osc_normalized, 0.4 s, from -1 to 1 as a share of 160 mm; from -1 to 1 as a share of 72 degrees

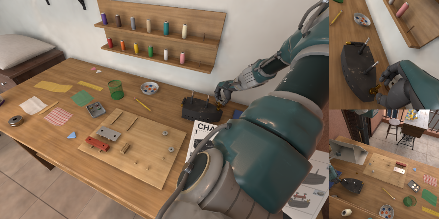R 145 -713 147, -2 0 -100, 78 -63 -1, 25, tips 15 27 124, 24 67 125, 6 66 125, -10 40 66, -21 39 60. Base. Head -60 45. Camera 90 -77 659, 36 -61 -71, -86 -51 0

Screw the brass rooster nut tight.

[0.000, -0.004, -0.002, 0.005, -0.002, 0.626, 0.49, 0.000, 0.000, 0.000, 0.000, 0.000, 0.000, 0.000, 0.000, 0.000, 0.000, 0.000, 0.000, 0.000, 0.000, 0.000, 0.000, 0.000, 0.000, 0.000, 0.000]
